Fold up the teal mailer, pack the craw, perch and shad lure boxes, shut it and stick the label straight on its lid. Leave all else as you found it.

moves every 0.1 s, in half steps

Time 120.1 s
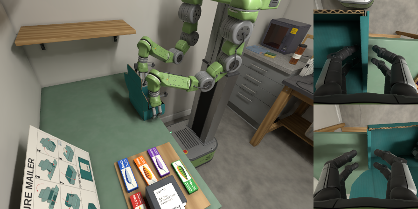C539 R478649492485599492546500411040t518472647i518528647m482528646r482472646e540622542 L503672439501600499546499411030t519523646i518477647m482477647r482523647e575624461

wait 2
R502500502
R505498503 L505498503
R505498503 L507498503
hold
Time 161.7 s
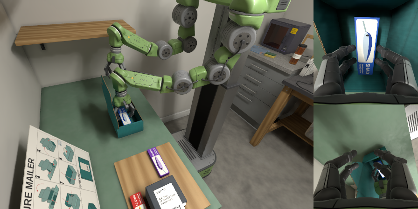C539 R443628475488599494599512493040t518472647i518528647m482528646r482472646e515598507 L460666429500600500409500458049t519533646i518467646m482467646r482533646e537608430

L502498502t500502500
Lm500499500
L502494500
L502472500
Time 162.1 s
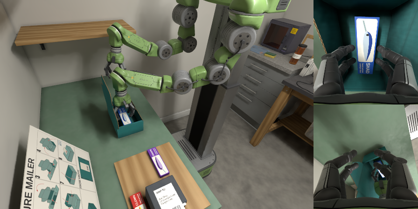C539 R443628475488599494599512493040t518472647i518528647m482528646r482472646e515598507 L460665429500600500409500458052t519534646i518466646m482466646r482534646e537608430

L505450495
L519436477e507490491
R502498498500498500500 L538434452t500498500i500502500m500502500r500497500
R491494491502488500500 L552444424i500503500m500503500r500496500
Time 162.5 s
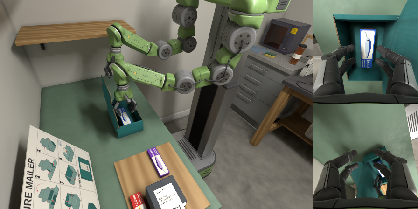C539 R442628474488599494599511494040t518472647i518528647m482528646r482472646e515598507 L465651422499600500409499458050t519533646i518467646m482467646r482533646e539606428

R475490483504478499500 L561454406t500494500i500509499m500509499r500491499
R460486475506468497500 L555446401t500500501i500501500m500501500r500499500
R449484471505460495500 L539428404t500496499i500506499m500506499r500494499
R445484471505456495500 L523420406498498498500t500498500i500501501m500500501r500500501
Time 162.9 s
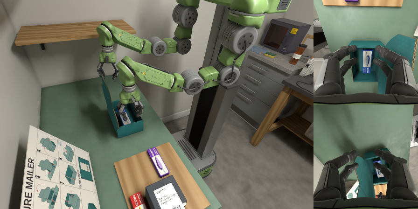C539 R433625469493600495598508521040t518472647i518528647m482528646r482472646e505591502 L475638401499600500410499457041t519529646i518472646m482473646r482527646e546601421

R448484473506458497500 L507420408498498500500t500496500i500504500m500504500r500496500
R460486477506466497500 L478434418498500502500t500500501i500499501m500499501r500501501
R473488484504476499500 L458450429496500503500r500501500
R487492492502486500500 L456464444496500503500t500501500
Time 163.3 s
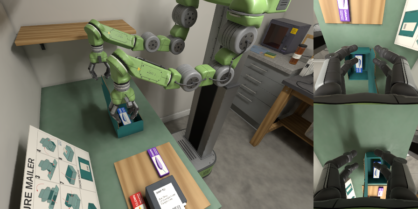C539 R425623464496600498590504543040t518472647i518528647m482528646r482472646e495583497 L469625383498600499410498457039t519528647i518473647m482473647r482527647e539591412

L466476462499500504500
L485486482
R505498503 L497492496
hold
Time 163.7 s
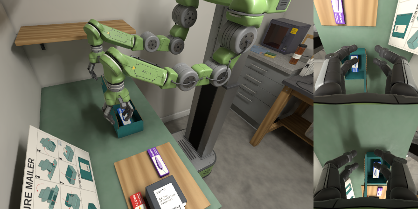C539 R425623464496600498590504544040t518472647i518528647m482528646r482472646e494582497 L465623380496600499410496457040t519528647i518472647m482472647r482528647e534588409

Le513460506
Le513460506
hold
hold
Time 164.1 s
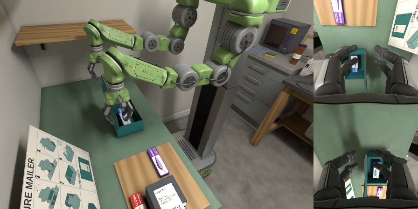C539 R425623464496600498590504543040t518472647i518528647m482528646r482472646e494583497 L465623380496600498410496457040t519528647i518472647m482472647r482528647e534588409

hold
L505500503
hold
hold
hold
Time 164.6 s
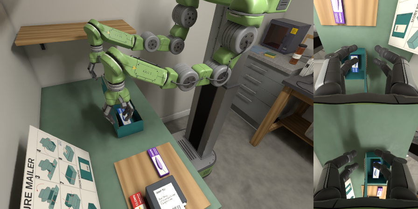C539 R425623464496600498590504543040t518472647i518528647m482528646r482472646e494583497 L465623380496600498410496457040t519528647i518472647m482472647r482528647e534588409

R504516485500500498500t500503500i500497500m500498500r500502500 L490516516500500498500t500497500i500502500m500502500r500498500
R504534469501500496500t500503499i500496499m500496499r500504499 L480534531501498496500t500497499i500505499m500505499r500495499e481500511
R503542467503500495500t500506498i500491498m500492498r500509498 L477540534501498496500t500498500i500502500m500502500r500498500e484498512
R506540471t500504500i500496500m500497500r500503500 L480540531501498496500t500494500i500507500m500506500r500494500
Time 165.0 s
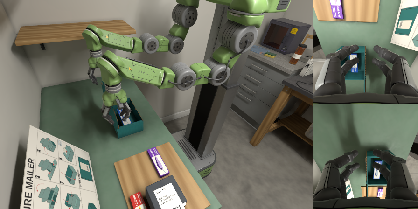C539 R425629459499600500590501544031t518476646i518523646m482524645r482477645e493585494 L461629385499600499410499456034t519526646i518475646m482475646r482525646e532588411

R509538477t500508501i500497501m500494501r500506501 L488538526t500490500i500504500m500504500r500491500
R509530480500498500500t500502501i500498501m500498501r500502501 L493532521t500495500i500505500m500505500r500496500
R511516490t500504501i500496501m500497501r500504501 L500518512t500496500i500505500m500505500r500496500
Rt500505500i500495500m500496500r500504500 Lt500496500i500505500m500505500r500496500
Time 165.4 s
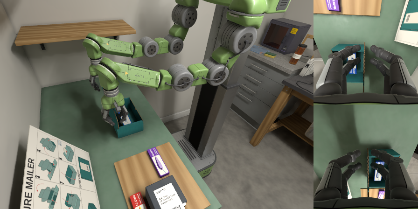C539 R426636455500600500590500544022t518481647i518520647m482520646r482481646e493588492 L459636389500600499410500456021t519518646i518481647m482481646r482519646e531591413

Ri500495500m500496500r500505500 Li500505500m500505500
Rt500506500i500494500m500495500r500505500 Lt500496500i500505500m500505500r500496500
Rt500505500i500495500m500496500r500505500 Lt500496500i500505500m500505500r500496500
Rt500505500i500495500m500495500r500505500 Lt500496500i500505500m500505500r500496500
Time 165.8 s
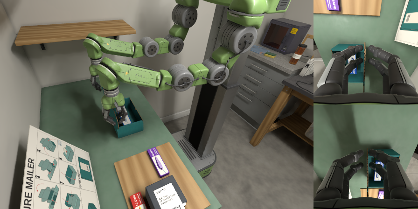C539 R426636455500600500590500544008t518489647i518513647m482515646r482487647e493588492 L459636389500600500410500456009t519512646i518487647m482487647r482514646e531591413

Rt500505500i500494500m500495500r500505500 L502498502t500496500i500505500m500505500r500496500
Rt500505500i500494500m500495500r500505500 Lt500496500i500505500m500505500r500496500
Rt500504500i500494500m500495500r500505500 Lt500496500i500505500m500505500r500496500
R502500500t500500499i500499499m500495500r500505500 Lt499500500i500505500m500501500r500495500
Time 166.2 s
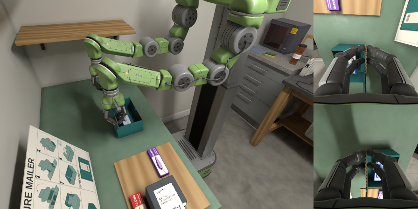C539 R426636455500600500590500544000t518493648i518509648m482510647r482492647e493588492 L459636389500600500410500456001t519508647i518492647m482491647r482509646e531591413

Rt500504498i500494497m500496498r500504498 Lt500501500i500500499r500495500
Rt500508496i500489495m500492496r500507496 Lt500496499i500505498m500505498r500497499
Ri500490496 Lt500492497i500510496m500510496r500493496
R504498501500504500500 L504500501500498500500i500511496m500511496r500492496
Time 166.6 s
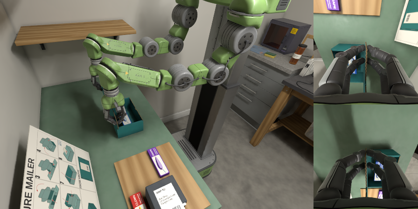C539 R426636455500600500590500544000t518494647i518508647m482509646r482494646e493588492 L459636389500600500410500456000t518508647i518493647m482492647r482507647e531591413

R510498503500520500500 L509500507500480500500m500510496
R517498506500542500500 L516498512500460500500i500509496
R527498504498564500500 L521498517500438502500
R535500503498580500500 L523500523500420502500m500509496
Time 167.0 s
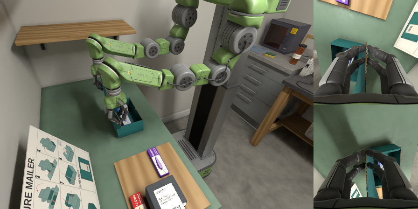C539 R429636456499600500599501516000t518493647i518508647m482509646r482494646e496591493 L461636391500600499426499432000t518508647i518494647m482492647r482507646e534591414

R540500496500592500500 L521500531500406500500
R541500490500600498500 L518500538502400500500
R538500482498602498500e518514495 L510500541502398502500e507492509
R533500477498602500500 L502500542500398502500e508488517
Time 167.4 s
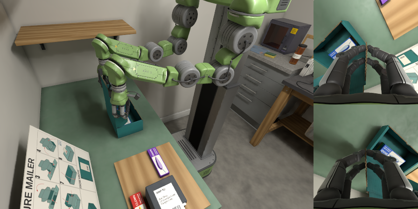C539 R437636455499600500585501447000t518493647i518508647m482509646r482493646e501596493 L465636398500600499490499400000t518508647i518494647m482493647r482508646e538589418

R531502473496600501500 L498502541501400504500
R531504475495590505500 L499504538499410508500
R533512491488554518500 L514512530493446521500
R536518509482518533500 L530520524487482534500
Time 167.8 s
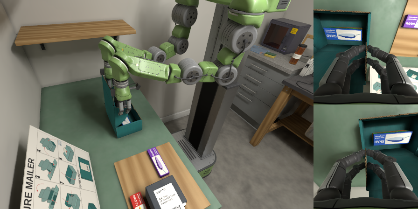C539 R443638450492600496539500408000t518493647i518508647m482508646r482493646e507605494 L465637405493600495549500413000t518508647i518494647m482493646r482508646e545590423

R537524517479502539500 L537526519483498539500m500508497r500493497
R535528515479500539500 L535530517482500541500
R530530514481500539500 L530532514480502541500
R526530512481500539500 L526534510479502539500
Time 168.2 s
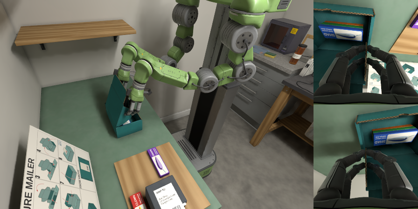C539 R450643453463591482538497407000t518493647i518508647m482508646r482493646e526623506 L471643409463591482550503414000t518508647i518494647m482493647r482508646e568605429

R521530509483498537500 L521534509481500535500
R519528507484498533500 L519532507484500533500
R515522506488500526500 L515528506488502526500
R511516505491500520500 L513520504490502518500
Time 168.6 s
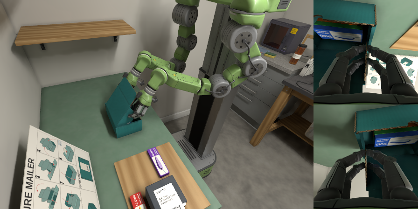C539 R453649455443578472539496408000t518493647i518508647m482508646r482493646e542630519 L475648411443577472549505413000t518508647i518494647m482493647r482508646e586613431

R506508501493500511500 L508512501493502509500
hold
R500498500
hold
